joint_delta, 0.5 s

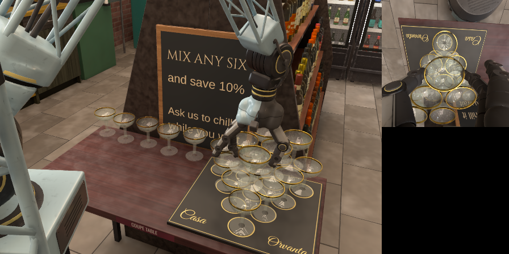R joints 63 32 11 111 -7 38 -118, 423 -493 220, 2 2 -100, 35 93 3, 78, tips 0 -54 176, 30 98 175, 0 47 178, -30 95 176. Torso joints 528. Base. Camera -348 -346 721, 88 3 -48, 4 -100 2

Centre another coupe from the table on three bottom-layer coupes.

R499506499502498491502485t500510500i500500500m500483498r500500500 B500500500
